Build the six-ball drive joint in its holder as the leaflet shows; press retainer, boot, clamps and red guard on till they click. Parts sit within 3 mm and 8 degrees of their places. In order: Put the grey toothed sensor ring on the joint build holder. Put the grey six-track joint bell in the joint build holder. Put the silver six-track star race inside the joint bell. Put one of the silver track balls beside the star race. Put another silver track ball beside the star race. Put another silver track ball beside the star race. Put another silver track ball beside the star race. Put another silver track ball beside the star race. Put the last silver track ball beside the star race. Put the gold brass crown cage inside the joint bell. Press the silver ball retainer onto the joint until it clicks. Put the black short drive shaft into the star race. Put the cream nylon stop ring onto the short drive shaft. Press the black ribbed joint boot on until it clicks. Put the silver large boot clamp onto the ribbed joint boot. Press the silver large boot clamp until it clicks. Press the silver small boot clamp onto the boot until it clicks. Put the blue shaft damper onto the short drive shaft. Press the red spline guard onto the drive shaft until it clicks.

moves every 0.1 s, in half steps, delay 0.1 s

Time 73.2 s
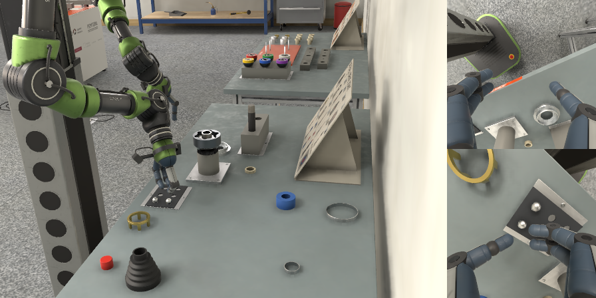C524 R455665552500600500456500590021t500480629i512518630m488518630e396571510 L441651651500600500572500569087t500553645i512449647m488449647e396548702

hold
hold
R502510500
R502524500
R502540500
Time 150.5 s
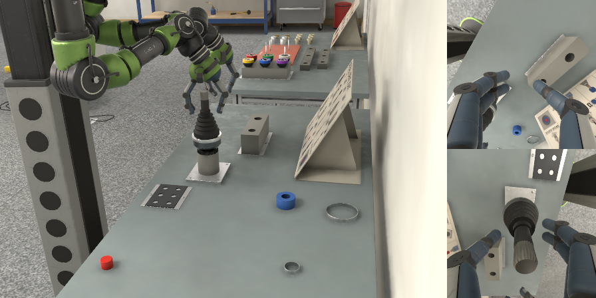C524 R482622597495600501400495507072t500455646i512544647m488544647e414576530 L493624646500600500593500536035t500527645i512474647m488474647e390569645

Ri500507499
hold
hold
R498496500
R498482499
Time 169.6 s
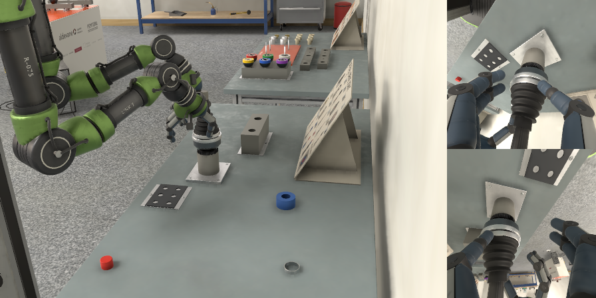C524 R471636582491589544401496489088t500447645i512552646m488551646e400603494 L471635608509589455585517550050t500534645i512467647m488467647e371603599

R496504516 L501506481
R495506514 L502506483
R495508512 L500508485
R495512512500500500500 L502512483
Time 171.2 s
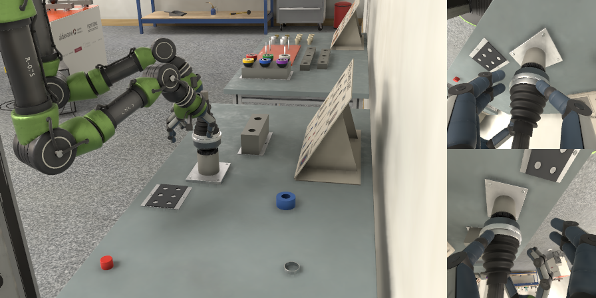C524 R471637583493589545401497490087t500448646i512552646m488551646e400603494 L471637606509589456584517551046t500531646i512467647m488467647e371603599

R496506509t500498499 L499506490t500504500
L501504489
R498498507 L500500492t500503500
R498496507 L500496494
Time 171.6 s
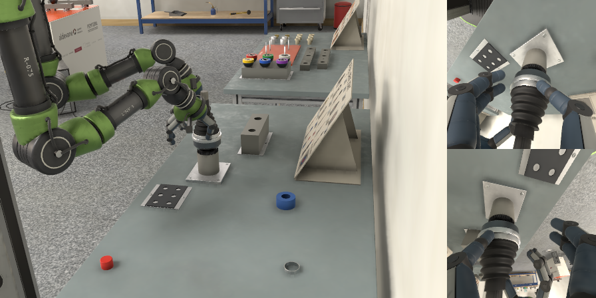C524 R470639583492589544401496490087t500448646i512552646m488551646e400603494 L471638606508589456584517551048t500532646i512467647m488467647e370603599

R500494506t500499500 L500494494
Lt500502500
R499494504t500498500 Lt500502500
hold
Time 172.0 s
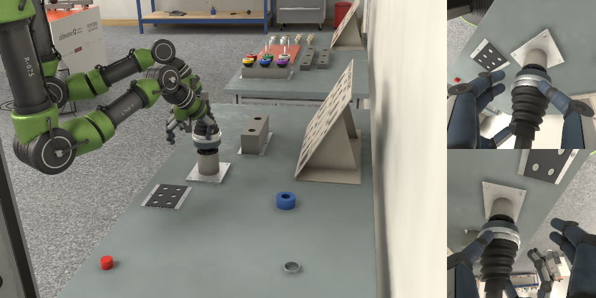C524 R470639583492589544401495491087t500448646i512552646m488551646e401603494 L471637606508589456584518551050t500534646i512467647m488467647e370603599

hold
hold
R501488489 L499490511
R504480474 L494482526
R507472461 L491472537
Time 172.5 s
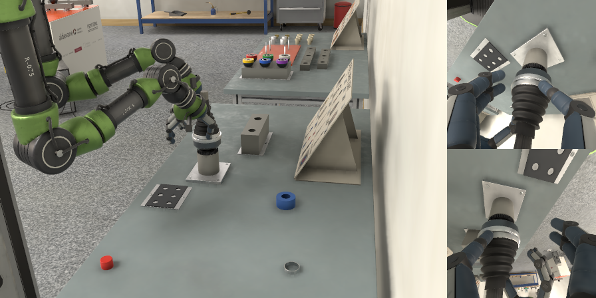C524 R471637583491589545401495490089t500446646i512552646m488551646e400603494 L471636607508589456584517551051t500535645i512467647m488467647e371603599

R506470457 L488468540t500499500
R502474467t500501500 L489474530
hold
hold
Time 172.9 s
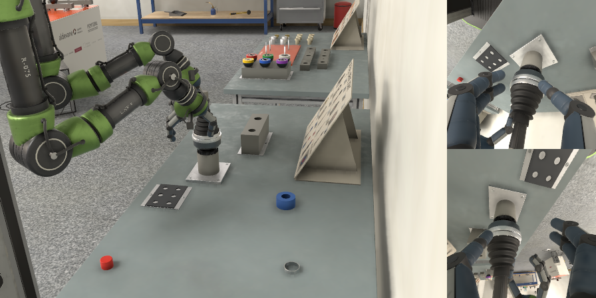C524 R472633577491589545401496489088t500446646i512552646m488551646e399603492 L469632612508589455585517550050t500535646i512467647m488467647e372603599

hold
hold
hold
R509502485498504499500t500508500i500491500m500491500 L487504497506500500500
R518506466493508498500t500512500i500487500m500488500 L470512495513500503500
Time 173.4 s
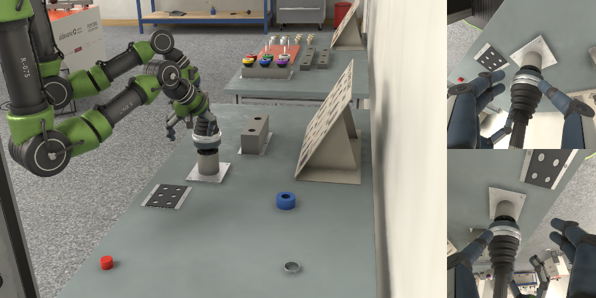C524 R472633577491589545401496489088t500447646i512552646m488551646e398603492 L469632612508589456585517550050t500535646i512467647m488467647e372603599

R534516438489512499500t500512500i500487500m500488500 L438526493524500504500
R548522414485516498500t500512500i500488500m500488500 L411540492534500506500
R560528394483518498500i500493500m500493500 L390552489541500508500
R565530382483518498500t500509499i500493500m500493500 L381560485545500507500
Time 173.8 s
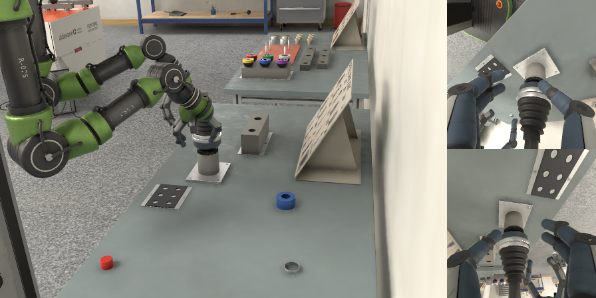C524 R477636568495591540400496496058t500462646i512537646m488537646e398603491 L460637612506594467584513552050t500535646i512467647m488467647e364603597

R568534378483518498500t500503500i500497500m500497500 L380564483546500509500
R570534377483518498500t500508498i500494499m500493499 L386564481543502508500
R570536379481518499500t500521494i500483496m500483496 L407554484537502507500
R571536381481518499500t500505500i500497500m500497500 L431542487528502505500
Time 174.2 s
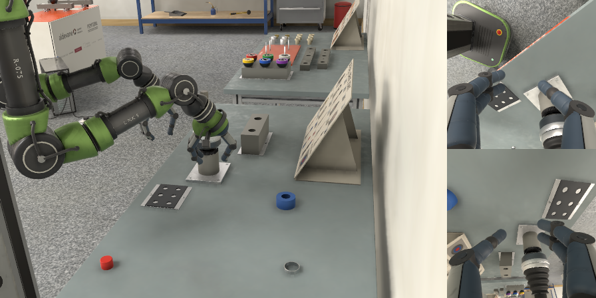C524 R489641547499595531400497507036t500474643i512527645m488527645e397603491 L441648609501600493584503554050t500535646i512467647m488467647e339598596

R571536381482518501500t500494502i500503501m500504501 L459526492
R573536380484518500500 L480514495509500502500
R574536378484518500500i500504501m500504501
R572538379484518500500 L498500499
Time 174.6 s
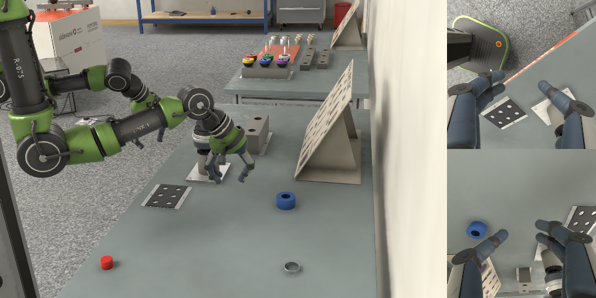C524 R501647528501597523401497516044t500469645i512530646m488530646e401603493 L436651609500600500584500554050t500535646i512467647m488467647e335596599

R572538379484518500500
R570538379484518500500
R570536379484516500500
R570536379484516502500
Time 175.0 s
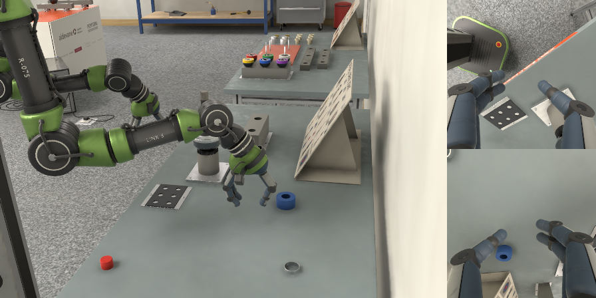C524 R512654509502599515403498526045t500469645i512530646m488530647e409603494 L436651609500600500584500554050t500535646i512467647m488467647e335596599

R570536379484516502500
R570536379484516502500
R569534381484516502500
R564532387484516502500
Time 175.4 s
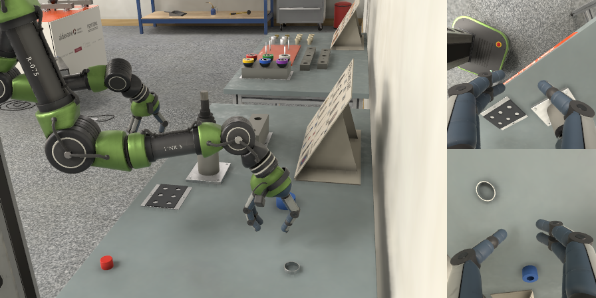C524 R524660491501600507406499534045t500469645i512530646m488530647e420601492 L436651609500600500584500554050t500535646i512467647m488467647e335596599

R553528406486514501500
R540522430490510501500
R522512457
R511504479496504501500
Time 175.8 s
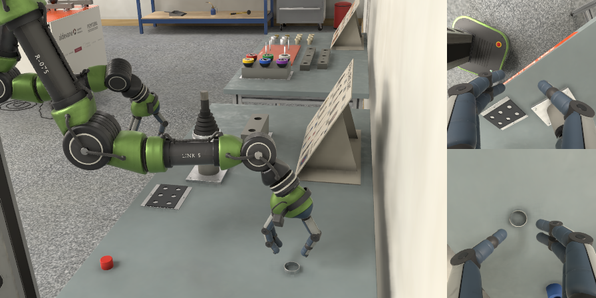C524 R531663478500600501408500539045t500469645i512530646m488530647e428599490 L436651609500600500584500554050t500535646i512467647m488467647e335596599

hold
R500498498
hold
L498500500
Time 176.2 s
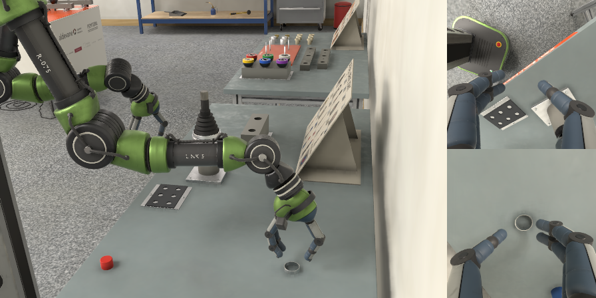C524 R531664477500600500409500540045t500469645i512530646m488530647e430598490 L436651609500600500584500554050t500535646i512467647m488467647e335596599

hold
hold
L498500500
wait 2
R496508501 L498500500
R494520500
R492536500
R492544500 L498500500
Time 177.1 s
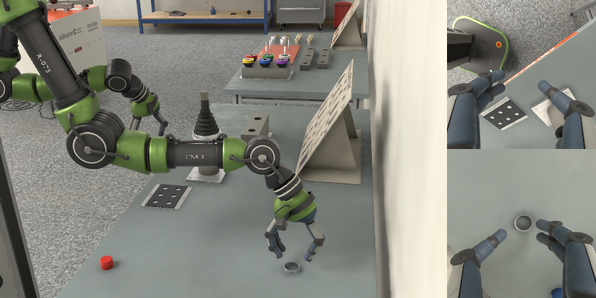C524 R531665477499600500409500540045t500469645i512530646m488530647e430598490 L436651609500600500584500554050t500535646i512467647m488467647e335596599

R494542500
R496532501
R498520500500498498500
hold
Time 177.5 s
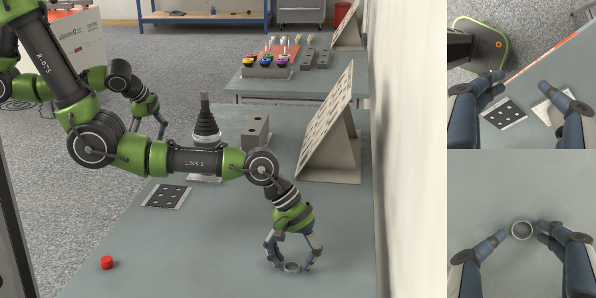C524 R531671477499600500409500540045t500469645i512530646m488530647e430598490 L436651609500600500584500554050t500535646i512467647m488467647e335596599

hold
hold
hold
Rt500504500i500496500m500496500
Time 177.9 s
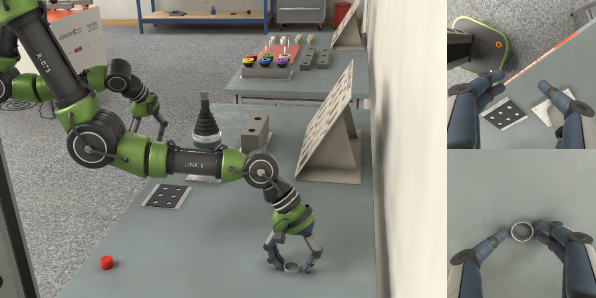C524 R531672477500600500408500540045t500469645i512530646m488531646e430598490 L436651609500600500584500554050t500535646i512467647m488467647e335596599

Rt500505500i500495500m500495500
hold
Rt500505500i500495500m500495500
Rt500505500i500496500m500495500
Rt500505500i500496500
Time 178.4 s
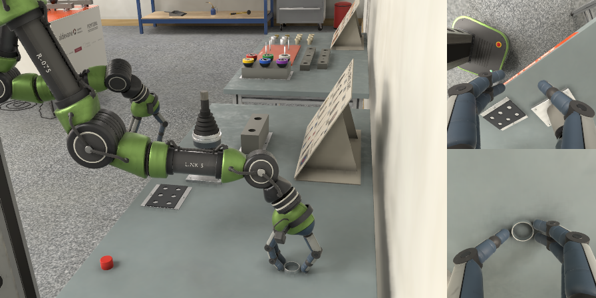C524 R531672477500600500408500540035t500474645i512525646m488526646e430598490 L436651609500600500584500554050t500535646i512467647m488467647e335596599

Rt500505500i500496500m500496500
Rt500500501i500501500m500496500
Rt500499500m500495500
Rt500503499i500498500m500499500
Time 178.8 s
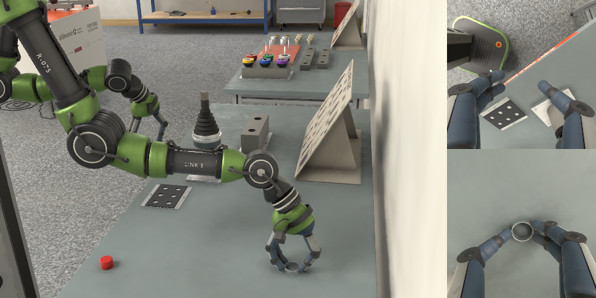C524 R531672477501600500408501540030t500476646i512524647m488523647e430598490 L436651609500600500584500554050t500535646i512467647m488467647e335596599

R496502501t500505498i500496499m500499499
R497488503
R492472510
R484450533500496500500m500498500
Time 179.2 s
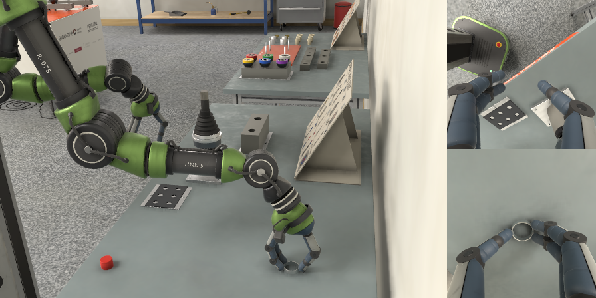C524 R530672477500600500408500540029t500477645i512523646m488523646e430598490 L436651609500600500584500554050t500535646i512467647m488467647e335596599

R474432558500492500500
R463422584500490500500
R457416600500490500500
R453414609500490500500
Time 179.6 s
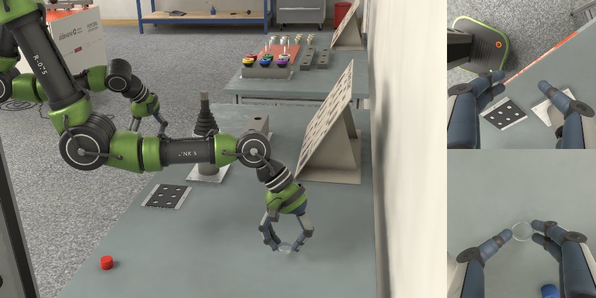C524 R527662486500600500407500536029t500477645i512523646m488523647e425600492 L436651609500600500584500554050t500535646i512467647m488467647e335596599

R454414613502490500500
R453416615502488501500
R453418615502488501500
R451418616500488502500
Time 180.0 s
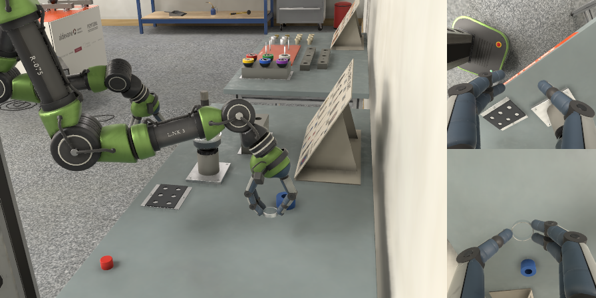C524 R519648505501600500405501530029t500477645i512523646m488523647e417601496 L436651609500600500584500554050t500535646i512467647m488467647e335596599

R453418617500490502500
R453418617500490502500
R453420617500490502500
R454420619500488500500
